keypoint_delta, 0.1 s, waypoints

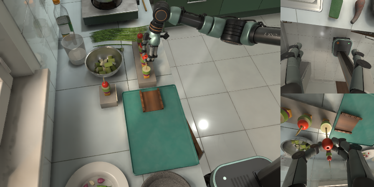R 5 818 774, -28 94 -18, 44 -4 -90, 20, tips 0 -19 145, 12 19 147, -12 17 146. L 361 736 -131, 0 100 0, -23 0 97, 126, tips 0 75 145, 12 -74 147, -12 -74 147. Base. Camera 1014, -2 82 57, 100 3 0

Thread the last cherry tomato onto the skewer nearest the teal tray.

R507523503498495483484496510t500506498i500495499m500496499 L501500500500499500500500500 B500499500
